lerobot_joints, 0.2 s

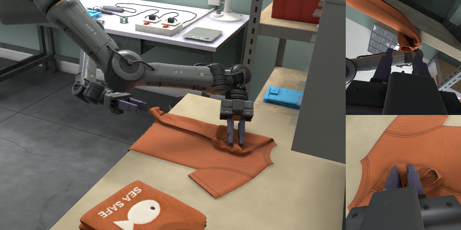R joints 37 36 -33 60 6 -107 108, 526 -570 780, -30 -70 -64, -92 39 0, 20. L joints 37 -5 -125 73 62 -14 -123, 313 -268 767, 57 -82 5, 80 55 -22, 40. Torso joints 341. Base. Camera 25 -1396 1366, 30 83 -47, 95 -32 4
{"right_j1.pos": 36.6, "right_j2.pos": 35.8, "right_j3.pos": -33.4, "right_j4.pos": 60.4, "right_j5.pos": 5.9, "right_j6.pos": -107.3, "right_j7.pos": 108.2, "right_grip.pos": 21, "left_j1.pos": 36.6, "left_j2.pos": -4.5, "left_j3.pos": -124.8, "left_j4.pos": 73.4, "left_j5.pos": 62.0, "left_j6.pos": -14.1, "left_j7.pos": -123.1, "left_grip.pos": 43, "t1.pos": 340.9, "forward.pos": 0.0, "left.pos": 0.0, "turn_left.pos": 0.0}

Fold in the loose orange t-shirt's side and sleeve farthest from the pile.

{"right_j1.pos": 36.6, "right_j2.pos": 35.8, "right_j3.pos": -33.4, "right_j4.pos": 60.4, "right_j5.pos": 5.9, "right_j6.pos": -107.3, "right_j7.pos": 108.2, "right_grip.pos": 12, "left_j1.pos": 36.6, "left_j2.pos": -4.5, "left_j3.pos": -124.8, "left_j4.pos": 73.5, "left_j5.pos": 62.0, "left_j6.pos": -14.1, "left_j7.pos": -123.1, "left_grip.pos": 43, "t1.pos": 340.9, "forward.pos": 0.0, "left.pos": 0.0, "turn_left.pos": 0.0}
